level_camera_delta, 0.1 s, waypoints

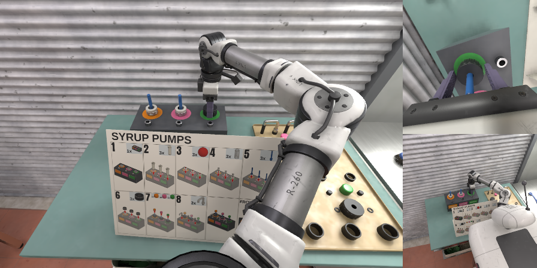R 33 412 568, 0 100 0, -10 0 -99, 64. Base. Camera 567, 0 69 72, 100 0 0

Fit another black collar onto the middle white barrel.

R500470500500500500500 B500500500
